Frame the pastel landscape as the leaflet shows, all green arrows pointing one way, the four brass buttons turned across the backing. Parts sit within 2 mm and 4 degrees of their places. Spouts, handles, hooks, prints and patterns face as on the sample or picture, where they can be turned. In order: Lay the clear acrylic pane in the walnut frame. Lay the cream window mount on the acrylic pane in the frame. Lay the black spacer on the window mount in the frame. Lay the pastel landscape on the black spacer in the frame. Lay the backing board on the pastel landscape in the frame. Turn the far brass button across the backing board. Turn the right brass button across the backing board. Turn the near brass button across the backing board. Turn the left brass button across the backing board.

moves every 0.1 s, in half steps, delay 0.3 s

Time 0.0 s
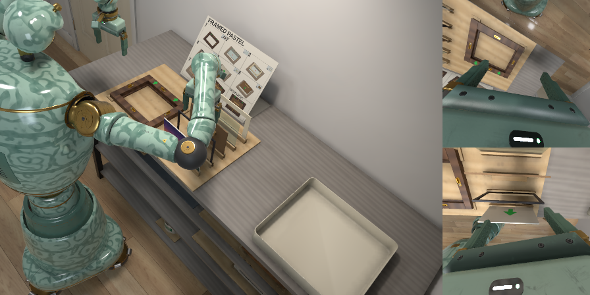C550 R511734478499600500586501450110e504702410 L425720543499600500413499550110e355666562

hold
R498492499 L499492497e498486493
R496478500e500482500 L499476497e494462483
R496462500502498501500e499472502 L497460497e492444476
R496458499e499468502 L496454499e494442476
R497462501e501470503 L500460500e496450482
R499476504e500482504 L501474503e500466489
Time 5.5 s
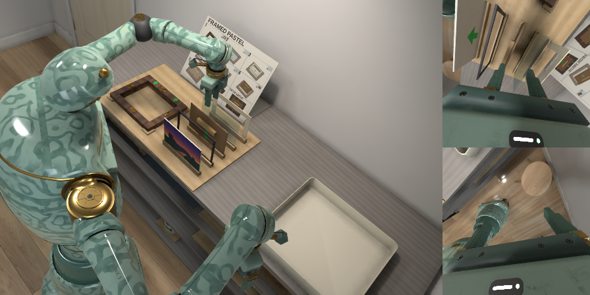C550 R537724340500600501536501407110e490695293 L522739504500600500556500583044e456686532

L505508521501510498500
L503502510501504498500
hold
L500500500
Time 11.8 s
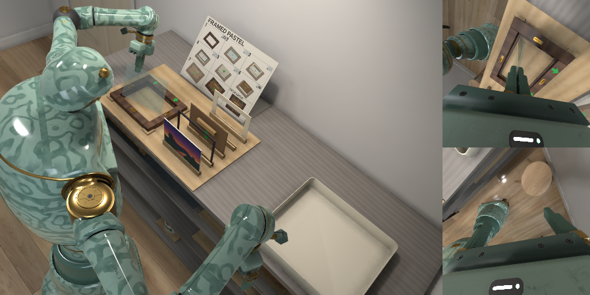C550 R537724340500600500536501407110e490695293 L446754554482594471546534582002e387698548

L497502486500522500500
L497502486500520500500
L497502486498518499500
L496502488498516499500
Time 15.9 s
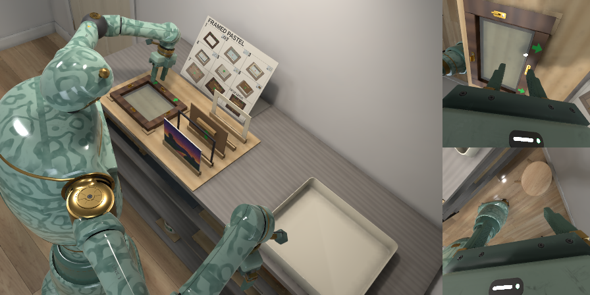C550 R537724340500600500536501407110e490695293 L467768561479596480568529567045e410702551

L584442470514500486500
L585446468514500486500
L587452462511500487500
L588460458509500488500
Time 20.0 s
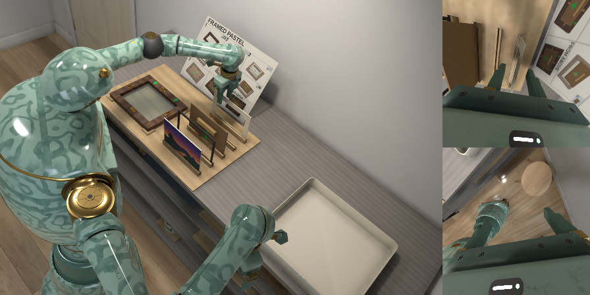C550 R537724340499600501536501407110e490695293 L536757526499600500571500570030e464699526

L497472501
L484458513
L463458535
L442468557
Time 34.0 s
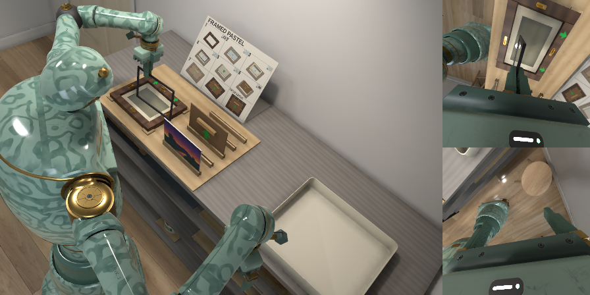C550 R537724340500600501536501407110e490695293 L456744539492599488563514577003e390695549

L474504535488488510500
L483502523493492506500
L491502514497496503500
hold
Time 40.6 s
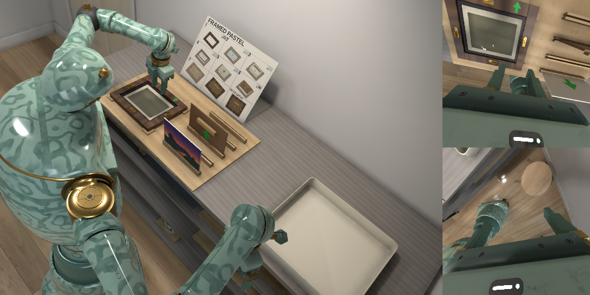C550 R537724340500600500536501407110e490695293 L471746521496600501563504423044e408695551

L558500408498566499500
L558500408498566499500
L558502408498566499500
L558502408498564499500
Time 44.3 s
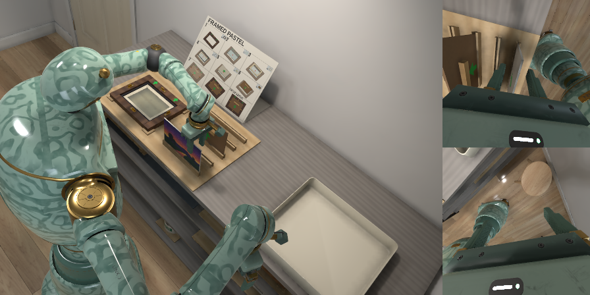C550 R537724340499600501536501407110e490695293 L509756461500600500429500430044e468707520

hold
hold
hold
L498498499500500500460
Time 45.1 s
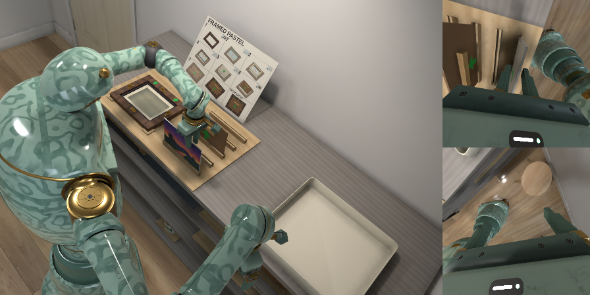C550 R537724340499600501536501407110e490695293 L506756464500600501429500429008e465707523

L497470501
L484456513
L463450537
L444454558500496500500
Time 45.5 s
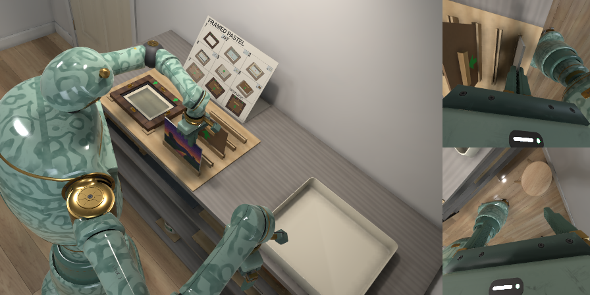C550 R537724340499600501536501407110e490695293 L506755464500600501429500429003e465706523

L435464572499486502500
L438476573499468502500
L449486566499446502500
L460494562501432503500
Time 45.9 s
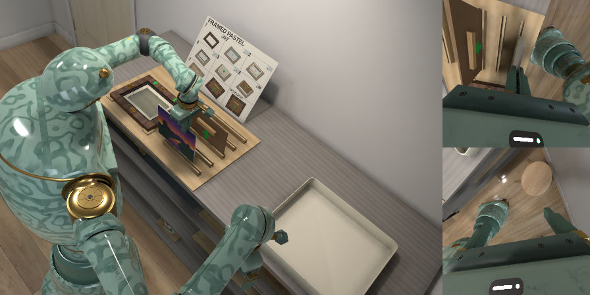C550 R537724340499600501536501407110e490695293 L498746473501600501431501428003e459699530

L463496559502426501500
L465496559502426501500
L465496559500428500500
L465496559499428502500
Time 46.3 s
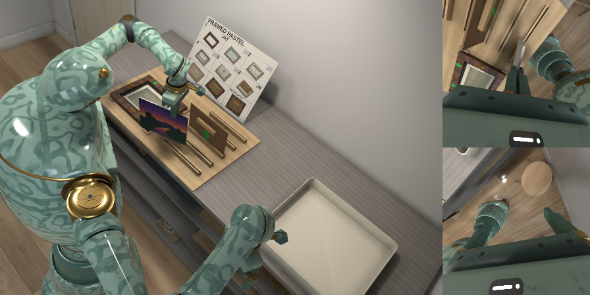C550 R537724340499600501536501407110e490695293 L488743487499600500464500407003e444694541

L465496559500428500500
L464496557501428503500
L464498557501428503500
L463498559500428504500
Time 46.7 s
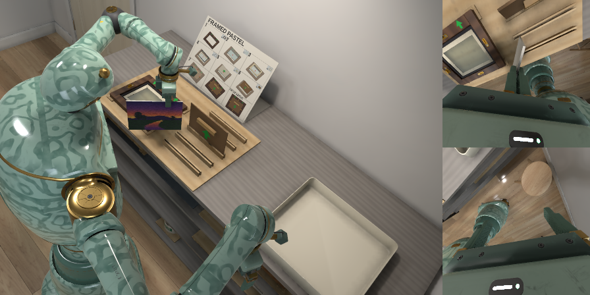C550 R537724340499600501536501407110e490695293 L481743499499600500517500401003e429692547

L463500559500428506500
L463500559501428509500
L464500557500428511500
L462502556500430511500
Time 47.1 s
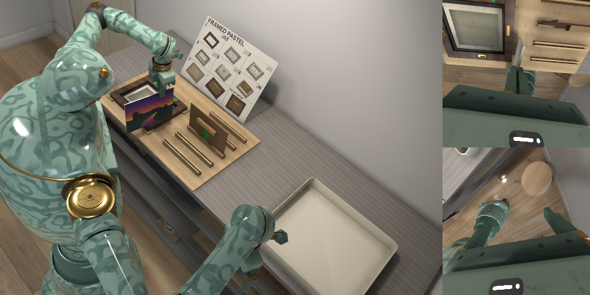C550 R537724340499600501536501407110e490695293 L473742511498600500564501424003e415691550

L462504556500430513500
L462504556499430515500
L463504554499428515500
L463506552498428516500
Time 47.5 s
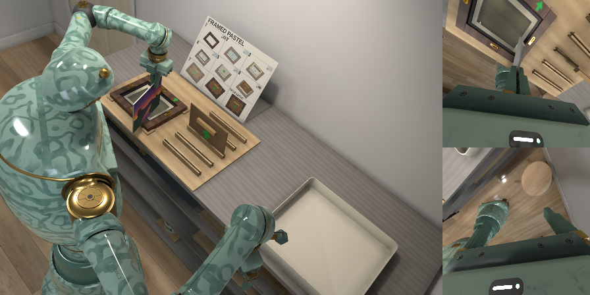C550 R537724340499600501536501407110e490695293 L466743523491600497594507466003e404692551

L463506552498430516500
L465506553498430516500
L465504553496430516500
L466504551496432516500
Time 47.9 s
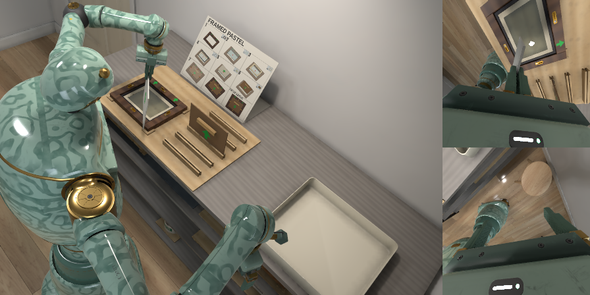C550 R537724340499600501536501407110e490695293 L458744535484598489597518517003e396694550

L467506549496434516500
L471506544497440514500
L478504537498452512500
L484502526499466508500
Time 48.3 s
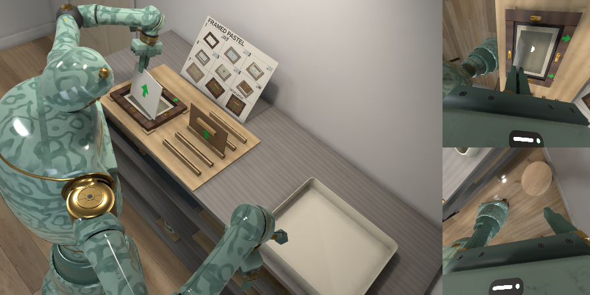C550 R537724340500600501536501407110e490695293 L451745546481596478574528561003e390696549

L490500515500480506500
L495500509499490504500
L499498504500496500500
L500498500500498500500
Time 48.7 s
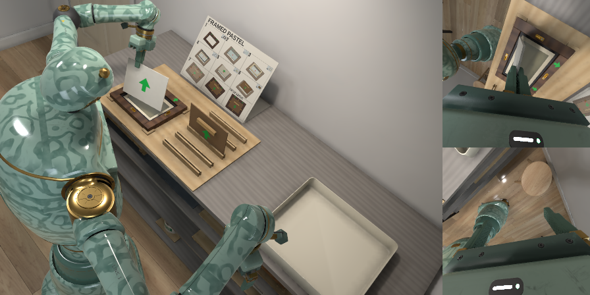C550 R537724340500600501536501407110e490695293 L446746553482594471549534580003e387697548

hold
hold
hold
L497516501
L496532500
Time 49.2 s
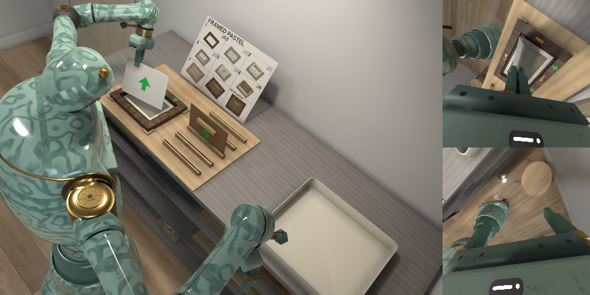C550 R537724340500600501536501407110e490695293 L446746554482594470545535582003e387697548

L494536500
L494530500501502498500
L497516497499506497500
L496504492499512497500
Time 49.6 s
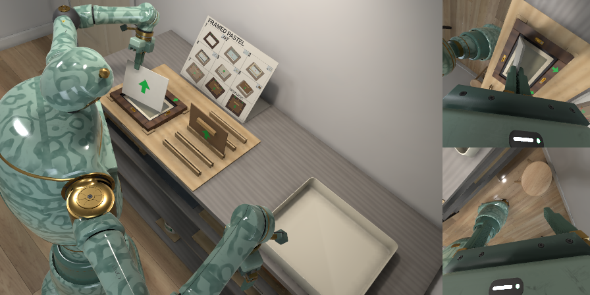C550 R537724340500600501536501407110e490695293 L446751554482594470545535582003e387697548

L497498490500516500500
L496498488500518500500
L497498486500520500500
L497500486500520500500
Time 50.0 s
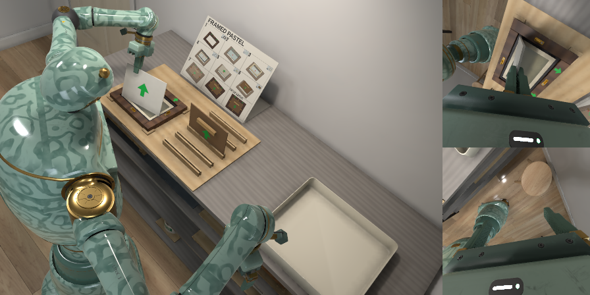C550 R537724340500600501536501407110e490695293 L445754553481594471551535579003e386698548

L496500488500520500500
L495498490500516500500
L495498492498510499500
L495500492498506499500
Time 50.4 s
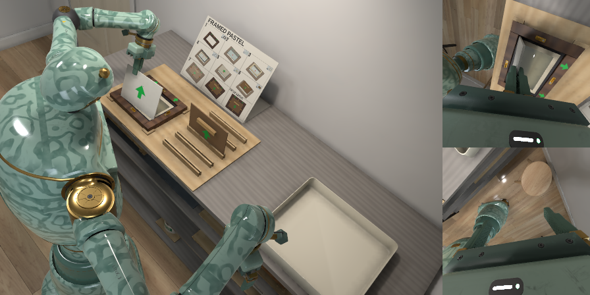C550 R537724340500600500536501407110e490695293 L444754550477594474561535571003e386698548

hold
hold
hold
hold
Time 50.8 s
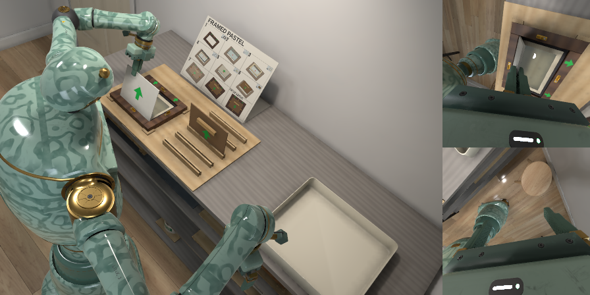C550 R537724340499600500536501407110e490695293 L443754549475594476567534566003e386698548

hold
L499500497
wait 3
L496500499499500502540
L496500499499500502540
L498500499500500500527
hold
L506504507
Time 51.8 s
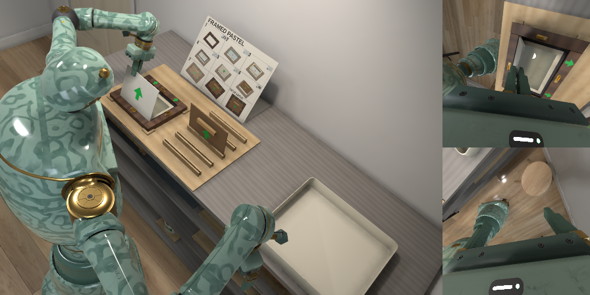C550 R537724340499600500536501407110e490695293 L443754548475594476567535566018e386698548

L517512517
L530526528
L540540541e553492513
L543554544e562492511
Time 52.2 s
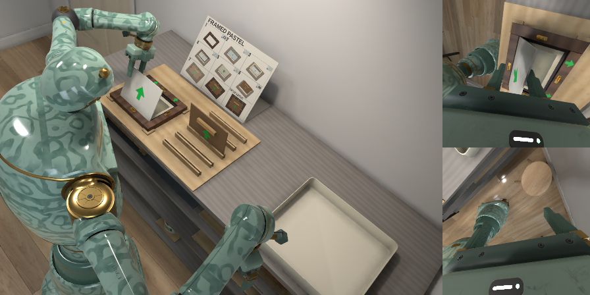C550 R537724340500600501536501407110e490695293 L443754549475594476567534566045e386698548

L541562543
L534568534
L524566526
L516558519
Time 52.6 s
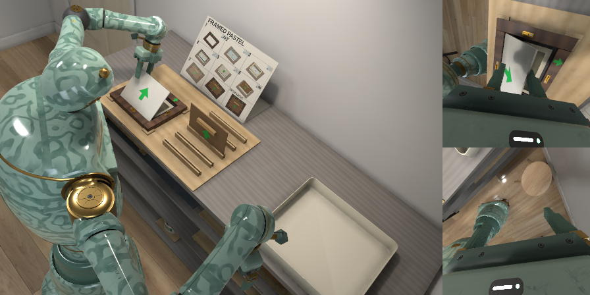C550 R537724340500600500536501407110e490695293 L451762556474594475566535566045e397697550

L510546512
L508530507
L506514507
L508502507
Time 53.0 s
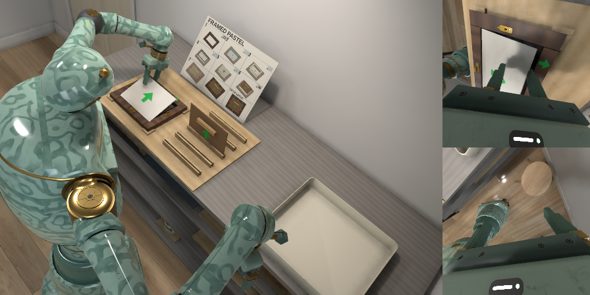C550 R537724340500600500536501407110e490695293 L457776562474593475566536566045e407699551

L508498507
hold
L501500503
hold
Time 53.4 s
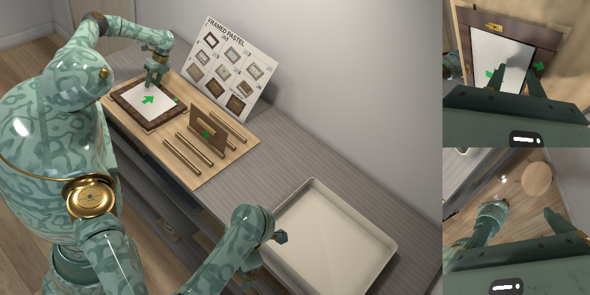C550 R537724340500600501536501407110e490695293 L458780563475594476566535566045e410701551

hold
hold
L501478498
L505456491501500498500
L521438474507500494500
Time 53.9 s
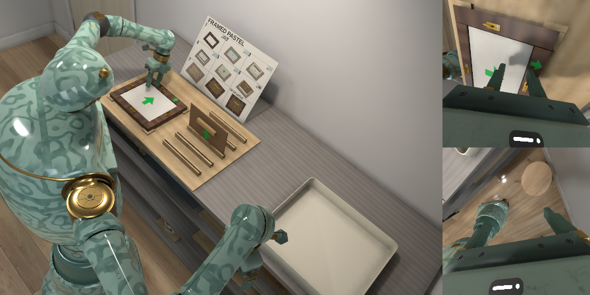C550 R537724340499600501536501407110e490695293 L459780564475594476567535566045e411701551

L536430456510500491500
L550428442513500488500
L557432434515500484500
L560434431515500484500
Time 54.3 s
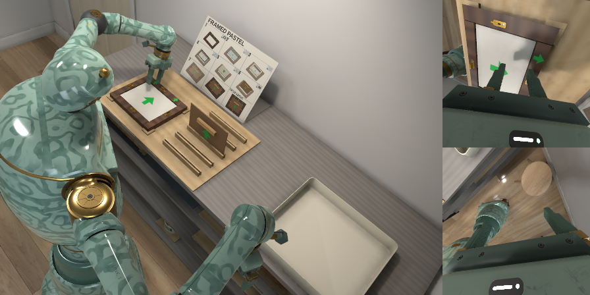C550 R537724340499600500536501407110e490695293 L461773562477595478567532567045e409698551

L560434431515500484500e524470498
L563440430514500486500
L564446426513500488500
L568458421511500489500
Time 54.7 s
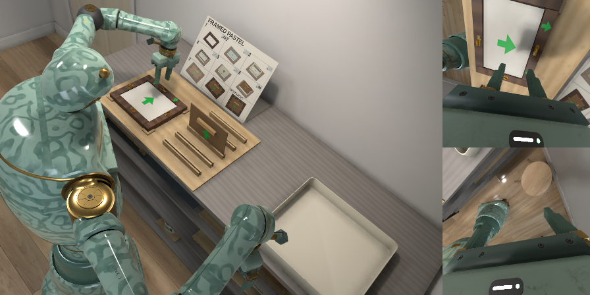C550 R537724340499600500536501407110e490695293 L472758549487598488570517569045e408694551

L571468418507500492500
L572482416502500494500
L574492417501500496500
L572500416
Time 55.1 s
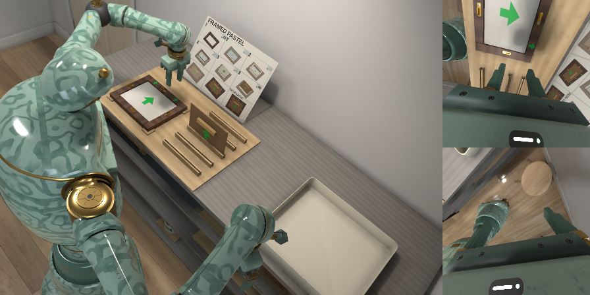C550 R537724340499600500536501407110e490695293 L486747534496600499571504570045e417688549

L569502419e587482462
L558504432
L545502449
L530502466
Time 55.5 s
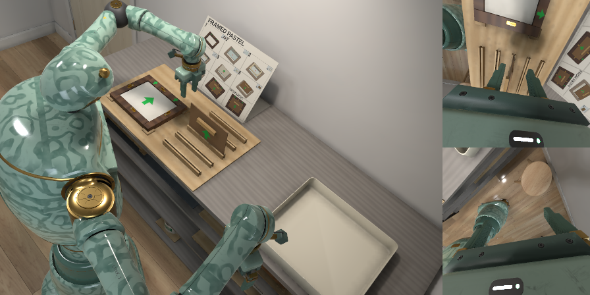C550 R537724340500600500536501407110e490695293 L501745516499600501571500571045e435683544

L516500480
L508500490
hold
hold
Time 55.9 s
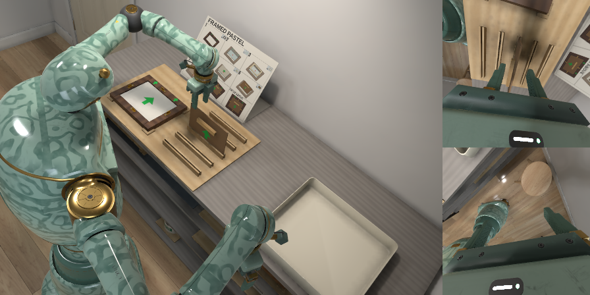C550 R537724340500600500536501407110e490695293 L511746504499600501571500570045e448682537

hold
hold
hold
hold
L499498502
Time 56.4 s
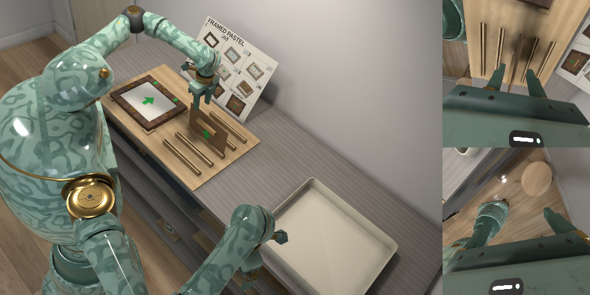C550 R537724340499600501536501407110e490695293 L513746503499600500571500571045e449682536

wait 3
L500516500
L500534500
L497546501
L499542502
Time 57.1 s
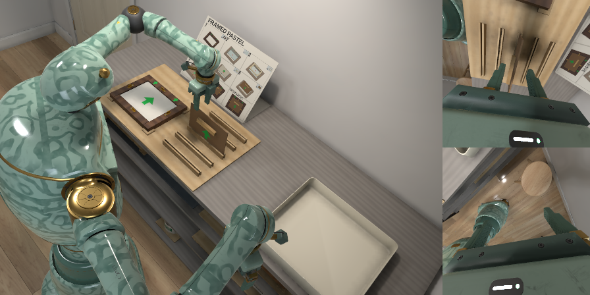C550 R537724340499600501536501407110e490695293 L513746503499600500571500570045e449682536

L499532502
L500518500
L498508499
hold
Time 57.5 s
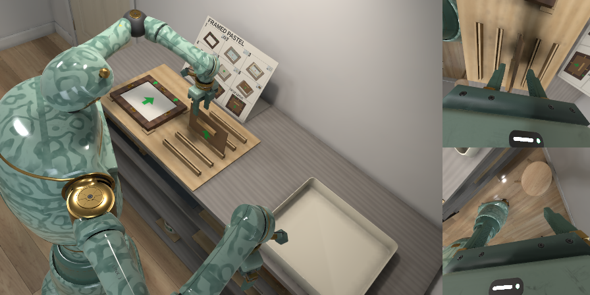C550 R537724340499600501536501407110e490695293 L513754504499600500571500571045e450686537

hold
hold
L500498500500502500460
L500498500500502500460
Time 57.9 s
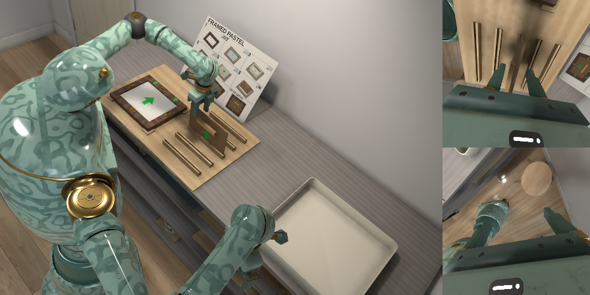C550 R537724340500600501536501407110e490695293 L512756504499600500571500571045e450688537

L498498499500500500461
L498500499
hold
hold
L499488502
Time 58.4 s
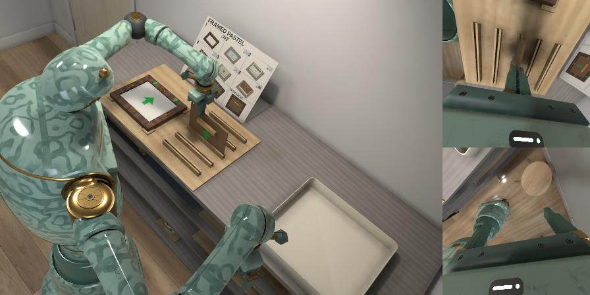C550 R537724340499600501536501407110e490695293 L512756504499600500571500570003e450688537

L497468501
L483456517
L457458541
L433468565
L423480576
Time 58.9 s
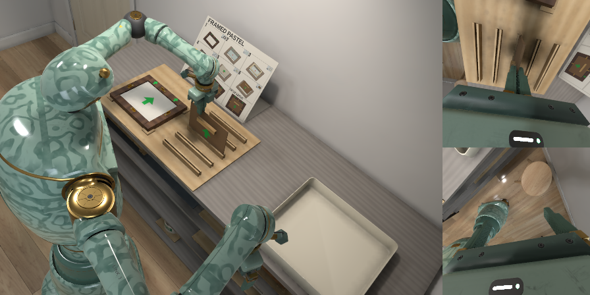C550 R537724340499600500536501407110e490695293 L512754504499600500571500570003e449686537

L419486579
L419488579
L419488581
L419488581
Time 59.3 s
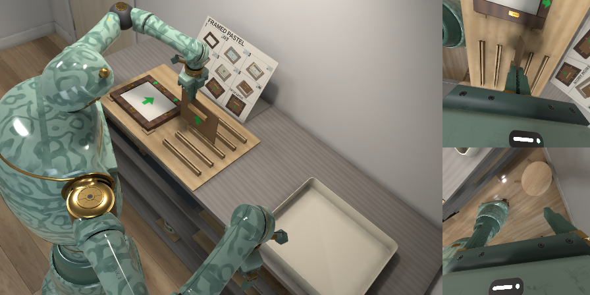C550 R537724340499600501536501407110e490695293 L501747515500600500571500570003e435684544

L415490577497496503500
L411494571493492506500
L410500564488486510500
L408506553481482516500
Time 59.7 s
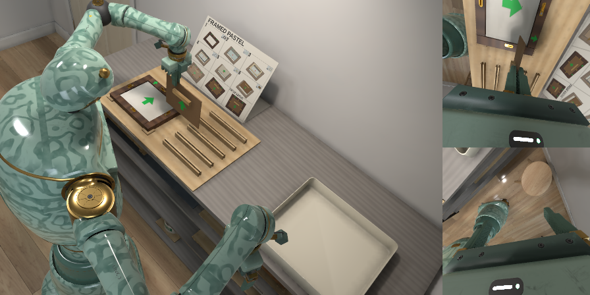C550 R537724340499600501536501407110e490695293 L484744532500600500571500570003e414687550

L409510543476478519500
L411508537476476519500
L422508531479478516500
L437506526484482513500
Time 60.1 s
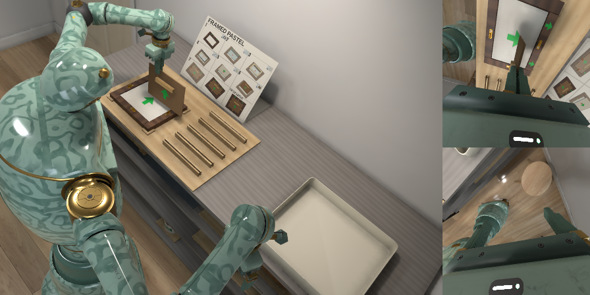C550 R537724340499600501536501407110e490695293 L466744545493599491565511576003e397692550

L454506519488486510500
L472502513491492507500
L485500507496496505500
L493500502
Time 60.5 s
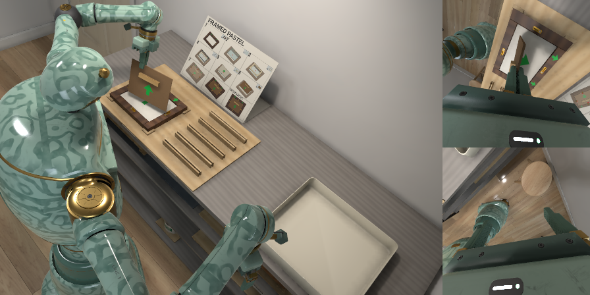C550 R537724340500600501536501407110e490695293 L450746552485596475550529581003e388696549

hold
hold
L500498500
hold
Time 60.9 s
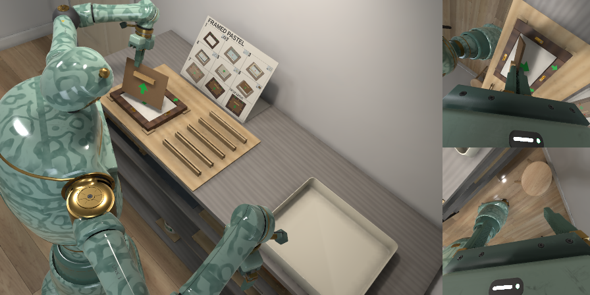C550 R537724340499600501536501407110e490695293 L446746554482594471546534582003e386697548

hold
L500514500
L500528500
L498530499497502501500
L499520497498504499500
L498510495500508500500
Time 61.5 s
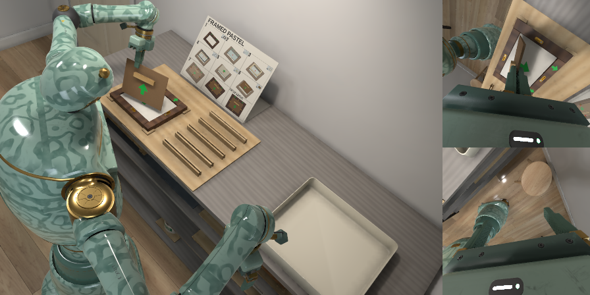C550 R537724340500600501536501407110e490695293 L446749554482594471546534582003e386697548

L497502490500514500500
L496498488500518500500
L496498488500518500500
L496500488500518500500
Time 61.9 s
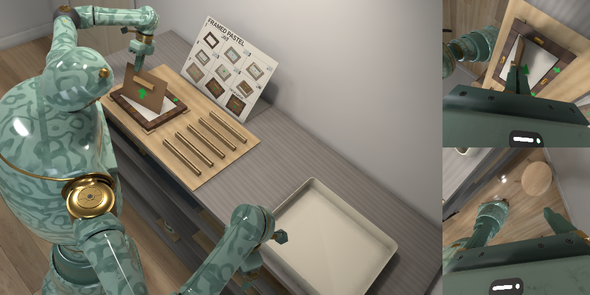C550 R537724340500600500536501407110e490695293 L445752553480594471549535580003e387697548

L497500486498520499500
L496498488498518499500
L497498490500514500500
L496500492500510500500
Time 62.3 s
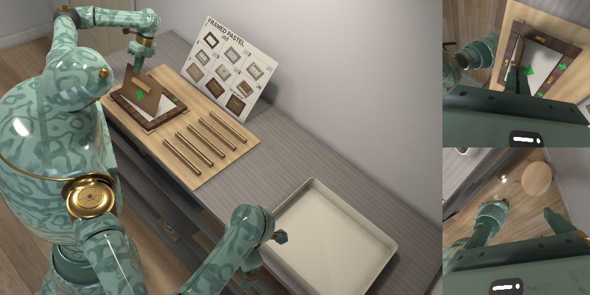C550 R537724340500600500536501407110e490695293 L445753551477594474559535572003e387697549

L495500492
hold
hold
hold
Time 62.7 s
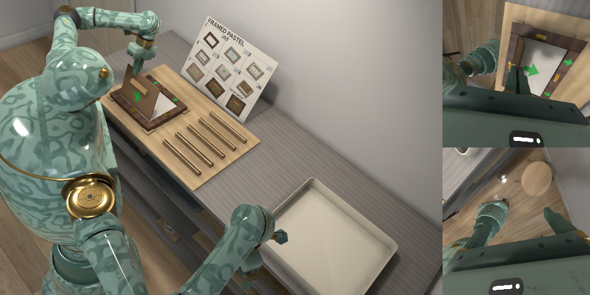C550 R537724340499600501536501407110e490695293 L444753549474594476566535566003e387697549

L499500497500500500540
L499500497500500500540
L498500499499500502540
L499500502499500502528
L500498500
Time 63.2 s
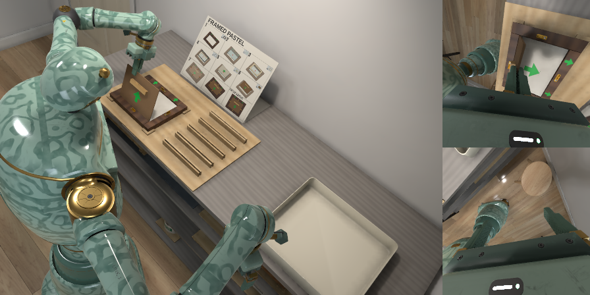C550 R537724340499600500536501407110e490695293 L444753548475594476566535566012e387697548

hold
L500500500
L509510510
L520522520
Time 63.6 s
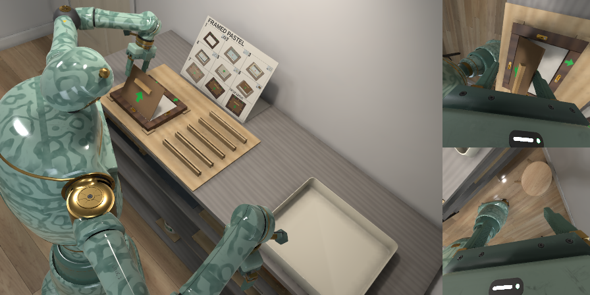C550 R537724340499600500536501407110e490695293 L444753548474594476566535566070e387697548

L532538533
L537550539e553490511
L535562537e555492508
L532568533
